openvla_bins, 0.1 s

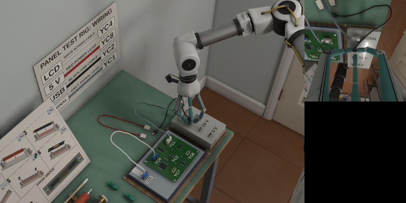R 145 65 1696, 11 72 69, 88 -38 26, 16, tips 0 -16 199, 11 6 198, -13 8 200. Base. Camera 1437, 0 -63 -78

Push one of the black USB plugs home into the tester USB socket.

128 128 128 128 128 128 52 128 126 128 128 128 127 128 128 128 128 128 128
